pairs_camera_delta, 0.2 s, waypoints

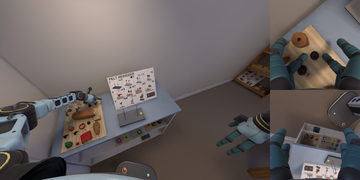R 412 203 386, -1 68 73, -80 43 -41, 112, tips 19 -66 131, 19 66 131, -19 66 131, -19 -66 131. L -370 89 833, 17 23 96, 94 25 -23, 102, tips 19 52 131, 19 -66 131, -19 -24 131, -19 24 131. Base. Camera 727, 0 -68 -73

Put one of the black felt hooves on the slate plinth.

R: position x=+0 y=+0 z=+1 rotation rx=-0.3 ry=+0.1 rz=+0.1 thumb thumb_x=+0 thumb_y=+0 thumb_z=+0 index index_x=+0 index_y=+0 index_z=+0 middle middle_x=+0 middle_y=+0 middle_z=+0 ring ring_x=+0 ring_y=+0 ring_z=+0 | L: position x=+0 y=+14 z=+15 rotation rx=-0.1 ry=-0.3 rz=+0.0 grip=-1 thumb thumb_x=+0 thumb_y=+0 thumb_z=+0 index index_x=+0 index_y=+1 index_z=+0 middle middle_x=+0 middle_y=-1 middle_z=+0 ring ring_x=+0 ring_y=+1 ring_z=+0 | base forward=+0 left=+0 turn_left=+0.0
